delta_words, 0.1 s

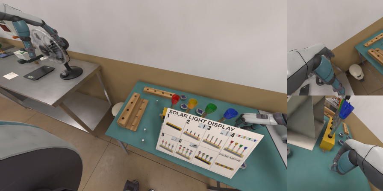R 638 620 261, -1 100 0, -82 0 57, 0, tips 21 44 153, 24 71 156, 9 55 79. L -462 194 476, 0 100 0, -35 0 -94, 119, tips 21 14 152, 30 -130 154, 6 -130 154. Base. Camera 692, 0 75 66, 100 0 0

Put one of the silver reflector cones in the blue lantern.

R left 6 up 51 away 1 cw 2t501509497i501490497m500500500 L right 0 B500500500
